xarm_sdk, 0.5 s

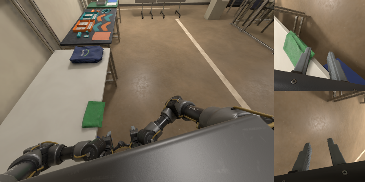R 284 -37 920, 69 -2 -72, 72 -2 69, 36. L 287 117 919, 70 -2 -72, -72 1 -70, 36. Base. Head -14 54. Camera 116 -18 1604, 57 -14 -81, -25 -97 0
right.set_servo_cartesian([284.4, -36.7, 919.7, 136.1, 0.0, 88.7])
right.set_gripper_position(277)
left.set_servo_cartesian([287.2, 116.9, 918.9, -135.8, -0.2, -91.2])
left.set_gripper_position(278)
base.move(0.0, 0.0, 0.0)
head.move(-14.2, 54.4)

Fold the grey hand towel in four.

right.set_servo_cartesian([287.2, -36.3, 918.9, 136.2, 0.0, 88.7])
left.set_servo_cartesian([289.8, 117.1, 918.1, -135.9, -0.3, -91.2])
base.move(22.0, 1.4, 7.7)
